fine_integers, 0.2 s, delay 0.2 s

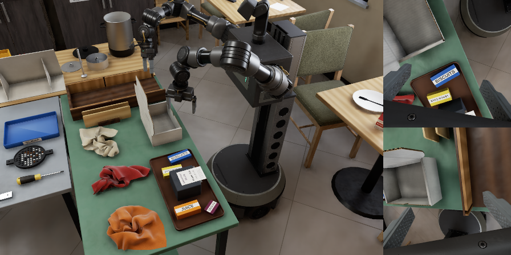R 560 -277 217, 12 41 -90, 13 -91 -40, 110. L 496 147 249, -4 -7 -100, -82 58 -1, 110. Base. Camera 833 1302 1202, -24 -71 -67, -95 32 0
56014,-27663,21734,-27128,-1417,-2018,11000,49588,14741,24881,14130,-27282,678,11000,0,0,0

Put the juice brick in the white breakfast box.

55981,-27639,21796,-27129,-1418,-2022,11000,50877,20291,23104,18259,-24574,1107,11000,2,0,-1
